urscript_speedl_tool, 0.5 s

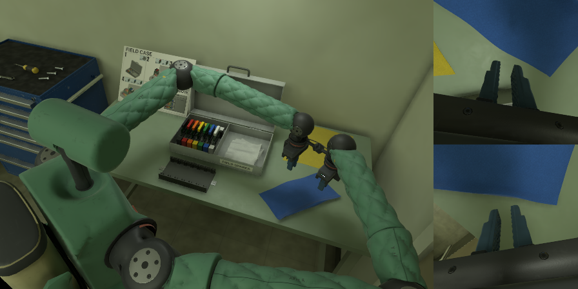R 428 864 717, -1 100 5, 71 -3 70, 16. L 328 863 816, 4 100 0, -71 3 -70, 17. Base. Camera 1835, 2 68 73, 100 -3 0

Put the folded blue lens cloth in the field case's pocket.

speedl(in_tool([0.027, -0.029, 0.021, 0.01, 0.00, 0.52]), a=5) # right
rq_move(218) # right
speedl(in_tool([0.021, -0.032, 0.023, -0.05, 0.02, 0.51]), a=5) # left
rq_move(216) # left
set_base([0.000, 0.000, 0.000])
